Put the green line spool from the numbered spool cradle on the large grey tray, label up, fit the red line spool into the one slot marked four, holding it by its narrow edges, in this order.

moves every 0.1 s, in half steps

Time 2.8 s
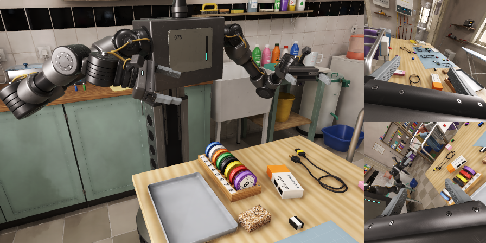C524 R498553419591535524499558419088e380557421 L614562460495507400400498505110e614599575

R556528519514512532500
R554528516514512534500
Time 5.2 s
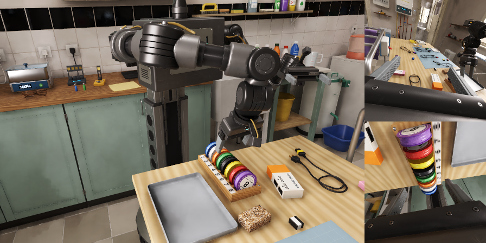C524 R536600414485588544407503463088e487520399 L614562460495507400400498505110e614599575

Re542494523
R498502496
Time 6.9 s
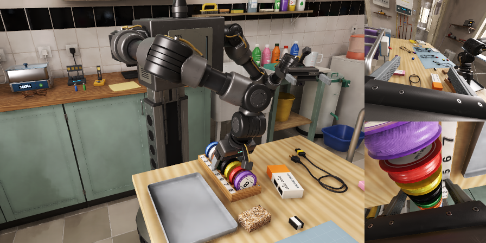C524 R533621422483588544407500464088e490528400 L614562460495507400400498505110e613599575

R500500500
hold
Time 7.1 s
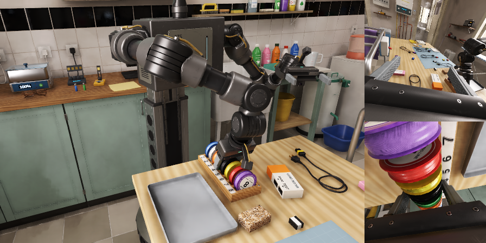C524 R533621422483588544407500464069e490528400 L614562460495507400400498505110e613599575

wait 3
R500500500500500500490
hold
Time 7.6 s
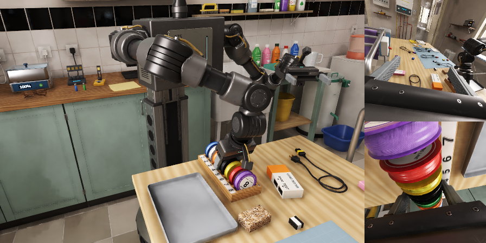C524 R533621422483588544407500464069e490528400 L614562460495507400400498505110e613599575

hold
hold
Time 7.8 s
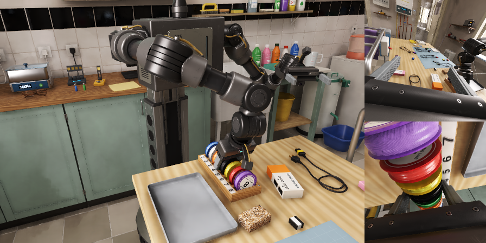C524 R533621422483588544407500464068e491528400 L614562460495507400400498505110e613599575

hold
hold
R500478500
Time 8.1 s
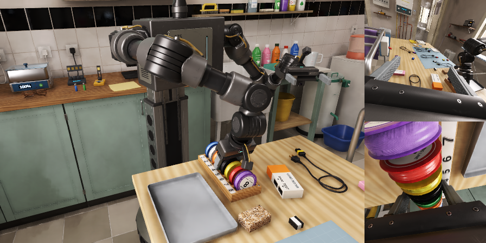C524 R533621422483588544407500464068e491528400 L614562460495507400400498505110e613599575

R500454500
R500420500
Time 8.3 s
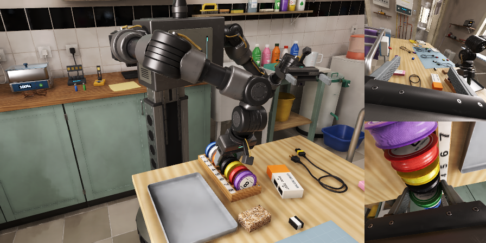C524 R533615422483589543407500464068e490526400 L614562460495507400400498505110e613599575

R498400500
R495400495496498498500e478416499
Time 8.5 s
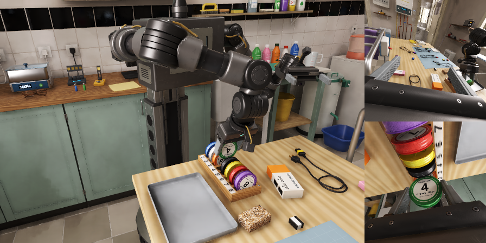C524 R533605422484589543407500464068e488519399 L614562460495507400400498505110e613599575

R491420489493496495500e474418501
R484452480485494488500e462440496
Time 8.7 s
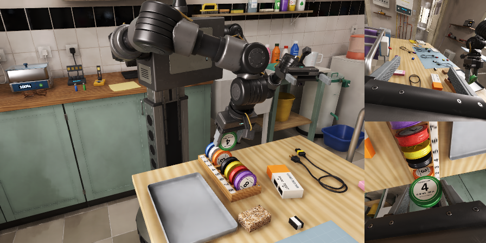C524 R532598421485591539407501463068e485510399 L614562461495507400400498505110e613599575

R479482469478492483500
R474504463474490479500
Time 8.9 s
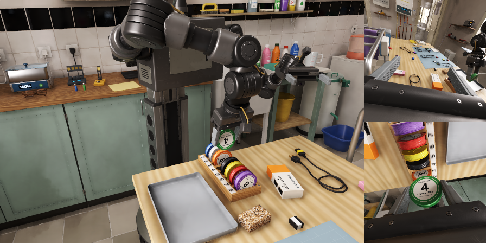C524 R530597417490594531409504460068e480506398 L614562461495507400400498505110e614599575

R473514459471490476500e438500479
R473518457469490476500
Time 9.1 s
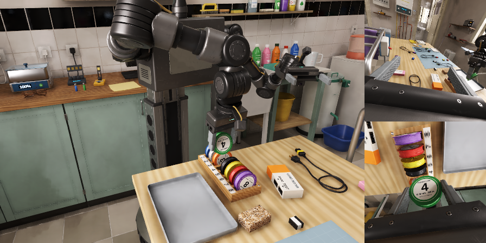C524 R527598413497598521411507456068e474506396 L614562460495507400400498505110e614599575

R473518457467488476500
R473518457467488476500
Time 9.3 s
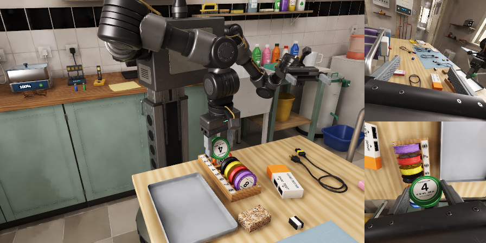C524 R525600409505599510413509451068e467506394 L614562460495507400400498505110e614599575

R473518459469490476500
R473518459469490476500
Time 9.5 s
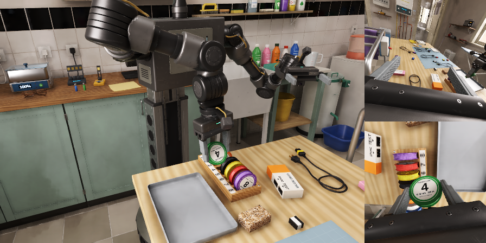C524 R522602404513599499416511447068e461507392 L614562460495507400400498505110e614599575

R473516459468488478500
R473514459466488478500
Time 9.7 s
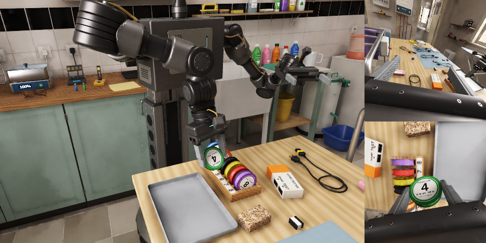C524 R519604400521597489419511442068e454509391 L614562460495507400400498505110e614599575

R473514459467490476500
R473514459469490476500
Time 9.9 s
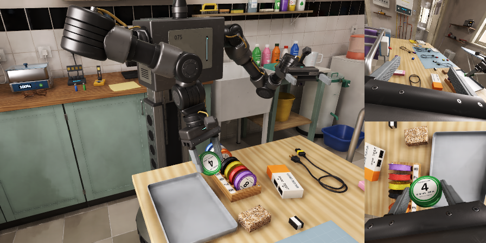C524 R517605396529593479422511438068e448511390 L614562460495507400400498505110e614599575

R475514459469488476500
R475514459467488474500
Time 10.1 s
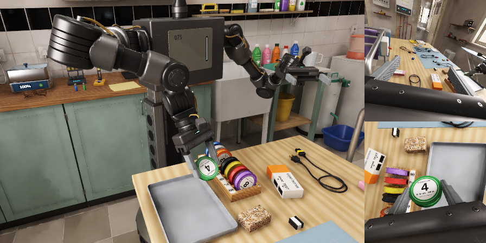C524 R514606392538588471426510434068e440515390 L614562460495507400400498505110e614599575

R474514461467488474500e399560506
R472512461469490476500
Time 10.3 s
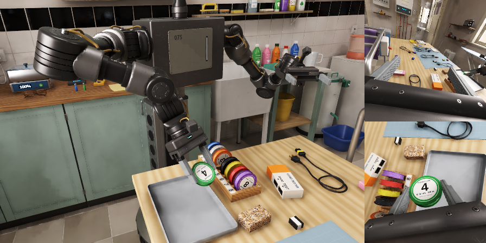C524 R512608388546580463429508430068e430521390 L614562460495507400400498505110e614599575

R472510461469488476500
R474510463469488474500
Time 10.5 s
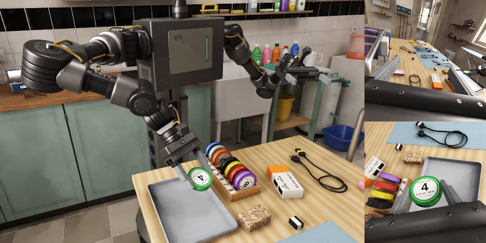C524 R509609384554572457433506426068e419528392 L614562460495507400400498505110e614599575

R472510461467488474500
R470508460467490474500
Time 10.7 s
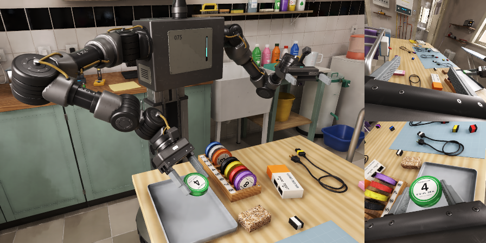C524 R506611380561563452436503423068e407537397 L614562460495507400400498505110e614599575

R472506463467490476500
R481502474478494483500
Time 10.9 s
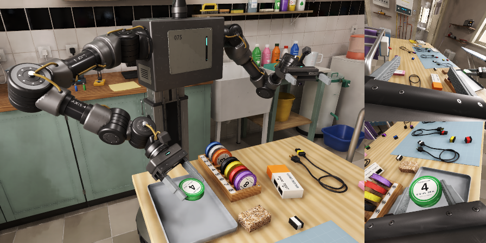C524 R503611377567553448438500421068e400544401 L614562460495507400400498505110e614599575

R491500487489496491500
R502498498
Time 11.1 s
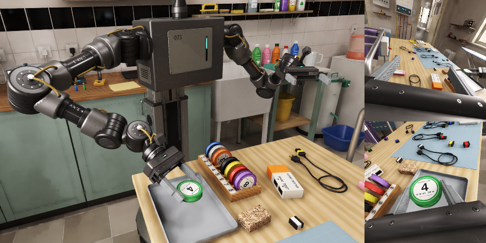C524 R503611376569550447439500421068e398546403 L614562460495507400400498505110e614599575

hold
hold
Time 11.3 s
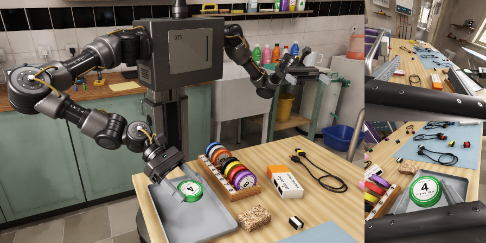C524 R503611376569550447439500421068e398546403 L614562460495507400400498505110e614599575

hold
R500534500
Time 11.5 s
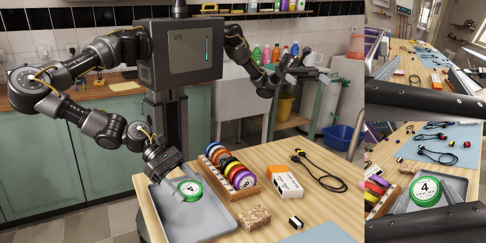C524 R503611376569550447439500421068e398546403 L614562460495507400400498505110e614599575

R502566500e525534495
R502574500
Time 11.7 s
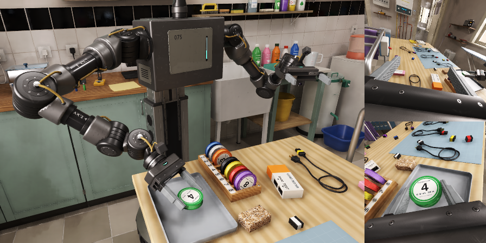C524 R503619376569550447439500420068e400549402 L614562460495507400400498505110e614599575

R500558500
R498542500
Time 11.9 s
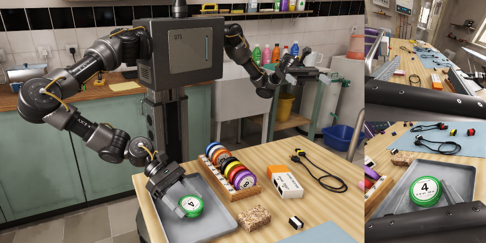C524 R503625376569550447439500421068e402553402 L614562460495507400400498505110e613599575

R500524502
R500512500
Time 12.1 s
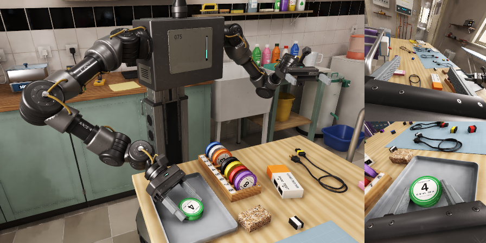C524 R503627376569550447439500420068e403555402 L614562460495507400400498505110e613599575

R500504500
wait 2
R500502500500500502520
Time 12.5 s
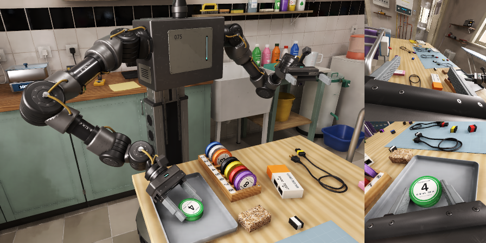C524 R503627376569550447439500421068e404555402 L614562460495507400400498505110e613599575

R498498502
R496476504
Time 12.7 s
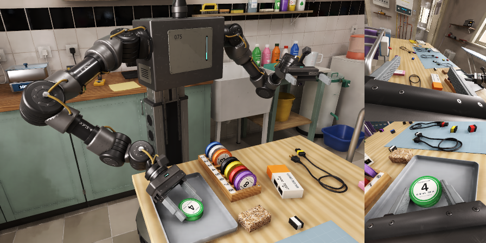C524 R503627376569550447439499421074e404555402 L614562460495507400400498505110e613599575

R491448507
R493422507
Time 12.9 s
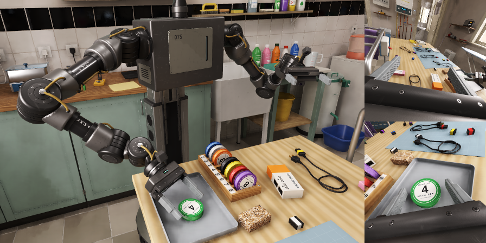C524 R502623377568550447439499421088e401552403 L614562460495507400400498505110e613599575

R499414508504502500500
R518430516511506505500e506446485
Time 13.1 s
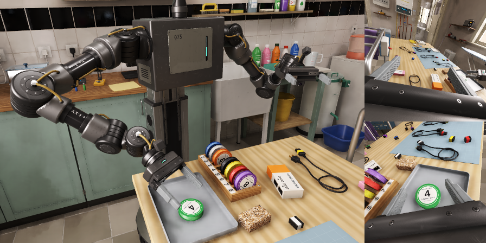C524 R502614377568551447439500421088e398547403 L614562460495507400400498505110e613599575

R537458526519512510500
R549478532522516515500
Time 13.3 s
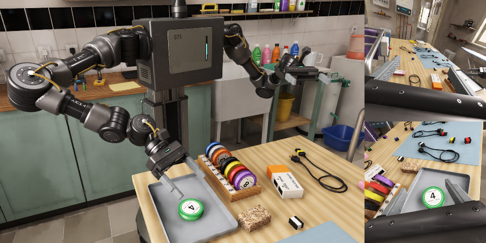C524 R505609380565556448436503423088e401542400 L614562461495507400400498505110e613599575

R552488536526518517500
R550492536526518517500
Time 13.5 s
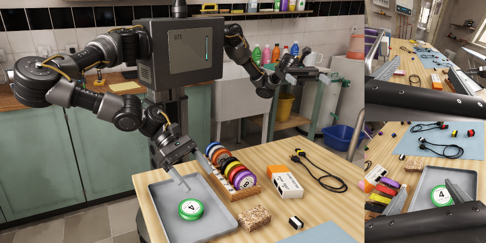C524 R510608384559563450431506427088e411537395 L614562460495507400400498505110e613599575

R550492534526520517500e665426453
R550492534526520517500
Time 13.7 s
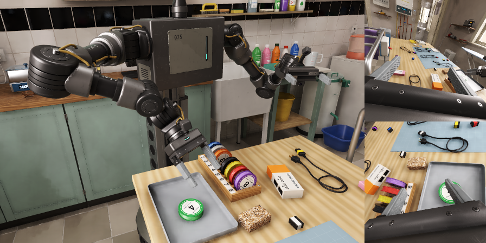C524 R515607387552571452427508432088e426530390 L614562460495507400400498505110e613599575

R552490536528522519500
R554492539530522522500
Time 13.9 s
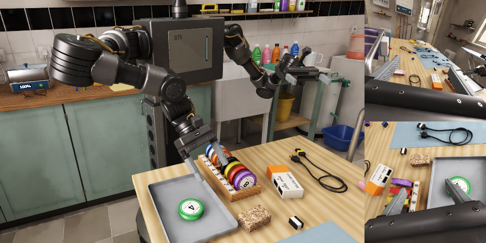C524 R520606391545578456422510438088e442523389 L614562460495507400400498505110e614599575

R553492542530524522500
R555490545530524520500
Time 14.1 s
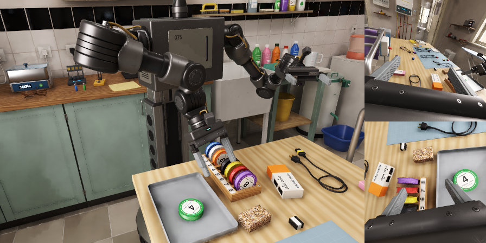C524 R526605395536585461417510446088e456517390 L614562460495507400400498505110e614599575

R555490545528522519500e608456527
R555488545528520519500e593458529
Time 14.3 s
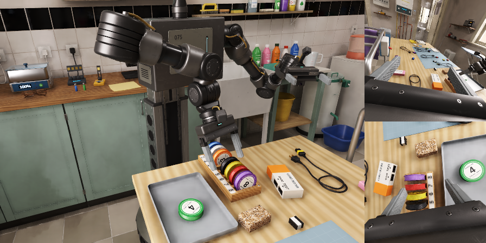C524 R531604399528590467412510454088e467513392 L614562460495507400400498505110e614599575

R555490545530520518500e587470532
R542490535523516513500e558486523
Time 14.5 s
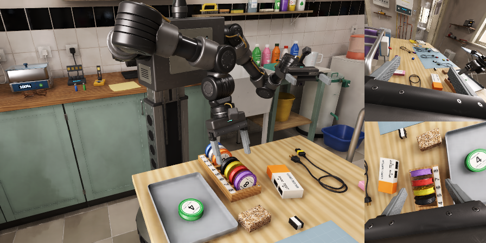C524 R537603404519595475408508461088e476509396 L614562460495507400400498505110e613599575

R520496518
R504498504
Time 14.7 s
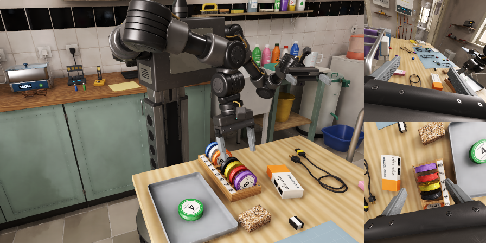C524 R540602406516596478407507465088e479509397 L614562461495507400400498505110e614599575

hold
hold
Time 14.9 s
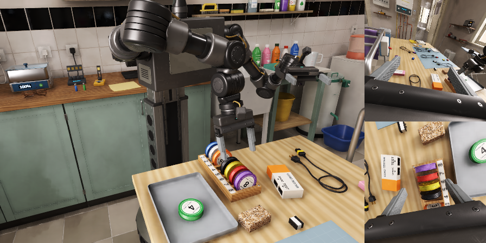C524 R540602406516596479407508465088e479509397 L614562460495507400400498505110e614599575

hold
R502506500
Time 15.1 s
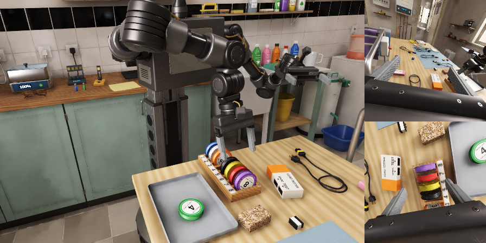C524 R540602406516596478407508464088e479509397 L614562460495507400400498505110e614599575

R503536492
R506568485
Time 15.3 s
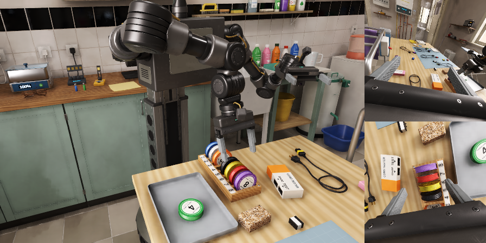C524 R540604406516596478407508464088e480511397 L614562461495507400400498505110e614599575

R506584483
R508578485
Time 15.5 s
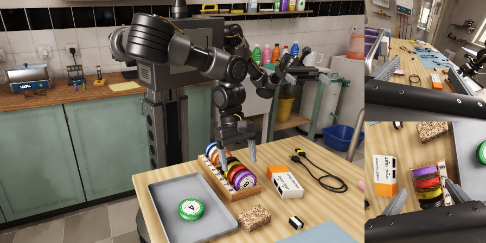C524 R541613404516596479407508464088e481518396 L614562460495507400400498505110e614599575

R505558491500500500500
R503536494
